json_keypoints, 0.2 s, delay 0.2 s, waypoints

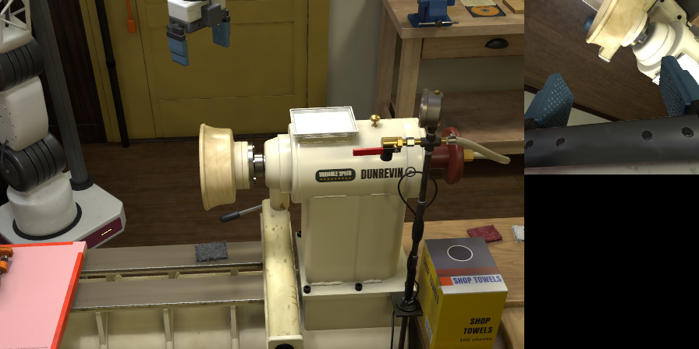R 766 70 1474, 0 0 -100, 0 100 0, 94. Camera 1641 -670 1992, -57 58 -58, 73 68 -3
{"arm": {"points": [765.8, 70.5, 1593.8, 765.8, 13.5, 1473.8, 765.8, 127.5, 1473.8]}}

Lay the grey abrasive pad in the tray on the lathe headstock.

{"arm": {"points": [759.0, 77.8, 1583.8, 759.0, 20.7, 1463.8, 759.0, 134.7, 1463.8]}}
